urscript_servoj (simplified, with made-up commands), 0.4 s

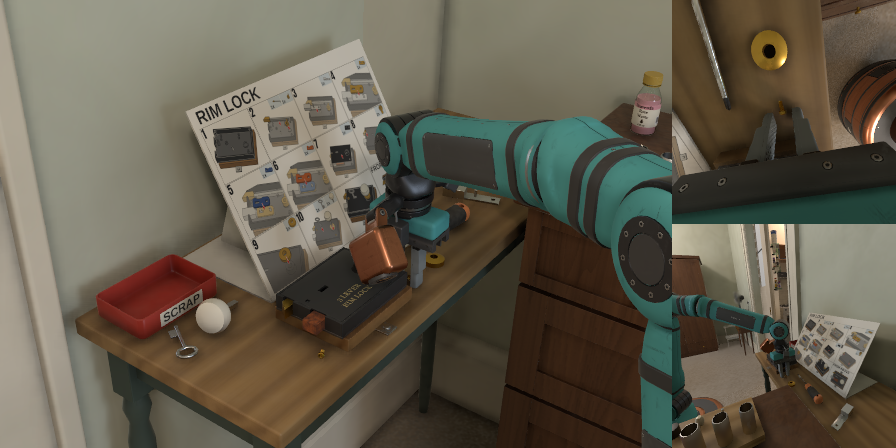R joints 2 10 99 -3 69 -121, 749 -37 13, 2 -4 -100, -87 -50 0, 22. Base. Camera -200 497 725, 79 -35 -50, -40 -92 1
servoj([0.0398, 0.1732, 1.7329, -0.0454, 1.2064, -2.1185])
rq_move(205)
set_base([0.000, 0.000, 0.0000])

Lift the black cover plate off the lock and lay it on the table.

servoj([0.0368, 0.1614, 1.6787, -0.0465, 1.2778, -2.0264])
rq_move(163)
set_base([0.000, 0.000, -0.0001])
